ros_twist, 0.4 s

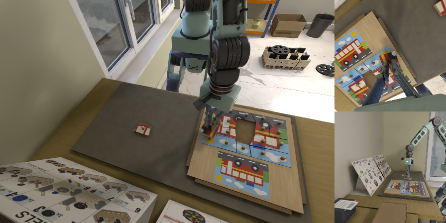R 486 168 93, 1 1 -100, -32 -95 -1, 11. Base. Camera 825 151 576, -57 -25 -78, -32 94 -7

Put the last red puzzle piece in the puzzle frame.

twist: {linear: {x: -0.040, y: 0.075, z: 0.001}, angular: {x: 0.01, y: 0.02, z: -0.70}}
gripper: {position: 0.000}
cmd_vel: {linear: {x: 0.000, y: 0.000}, angular: {z: 0.000}}
